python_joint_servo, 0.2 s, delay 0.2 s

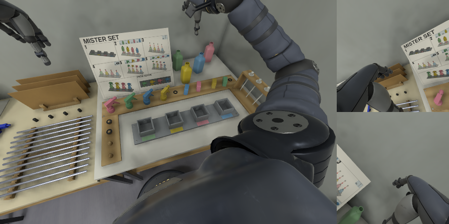R joints 54 73 -26 113 44 -70 33, 582 -438 325, 49 -24 -84, 86 -5 51, 96, tips 15 -12 123, 23 106 124, 6 106 125, -10 40 67, -21 39 60. L joints 101 27 -70 89 67 -97 56, 602 95 333, 0 0 -100, -100 0 0, 96, tips 15 12 123, 21 -106 124, 4 -106 125, -13 -107 122, -28 -104 102. Torso joints 628. Base. Head -31 56. Camera 111 -37 527, 48 -29 -83, -52 -85 0
right.servo_j([0.936, 1.276, -0.452, 1.979, 0.762, -1.215, 0.568])
right.gripper.move(0.096)
right.move_thumb(0.015, -0.012, 0.123)
right.move_index(0.023, 0.106, 0.124)
right.move_middle(0.006, 0.106, 0.125)
right.move_ring(-0.010, 0.040, 0.067)
right.move_little(-0.021, 0.039, 0.060)
left.servo_j([1.762, 0.469, -1.214, 1.551, 1.163, -1.692, 0.985])
left.gripper.move(0.096)
left.move_thumb(0.015, 0.012, 0.123)
left.move_index(0.021, -0.106, 0.124)
left.move_middle(0.004, -0.106, 0.125)
left.move_ring(-0.013, -0.107, 0.122)
left.move_little(-0.028, -0.104, 0.102)
torso.move(0.628)
base.move(0.000, 0.000, 0.000)
head.move(-0.547, 0.980)

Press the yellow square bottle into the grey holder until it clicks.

right.servo_j([0.932, 1.277, -0.442, 1.982, 0.825, -1.328, 0.727])
right.move_middle(0.005, 0.106, 0.125)
right.move_little(-0.021, 0.039, 0.059)
left.servo_j([1.763, 0.469, -1.214, 1.550, 1.163, -1.692, 0.984])
